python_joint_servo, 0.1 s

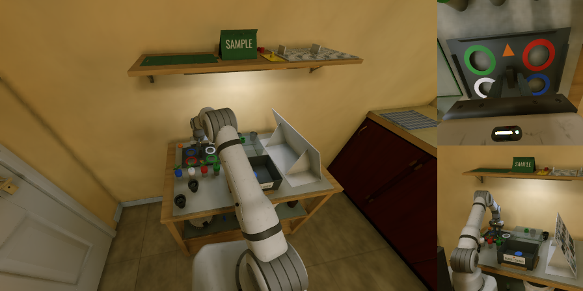R joints -16 56 71 0 52 13, 705 188 58, 1 0 -100, -5 100 0, 32. Torso joints 533. Base. Camera 7 142 750, 73 -7 -68, -10 -100 0
arm.servo_j([-0.284, 0.976, 1.246, -0.001, 0.913, 0.231])
arm.gripper.move(0.032)
torso.move(0.533)
base.move(0.000, 0.000, 0.000)

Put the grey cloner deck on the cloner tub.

arm.servo_j([-0.285, 0.988, 1.250, -0.005, 0.890, 0.235])
arm.gripper.move(0.024)
